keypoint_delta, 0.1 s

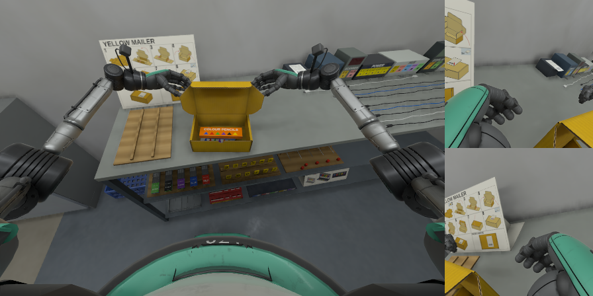R 141 324 525, -86 47 -20, -22 0 98, 66, tips 15 6 124, 21 87 126, 4 87 126, -12 88 121, -27 90 109. L -145 324 522, 86 47 -20, -22 0 -97, 66, tips 15 -6 125, 21 -88 126, 4 -88 125, -12 -88 121, -28 -90 109. Base. Head 0 50. Camera 1360, 0 80 59, 100 0 0

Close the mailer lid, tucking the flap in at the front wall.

R491500492500499501500498501t501501500i500501501m500500499r500500500 L507500493501501505499501496t500500500i500500500m500499500r500500500l500500500 B500500500 E501500
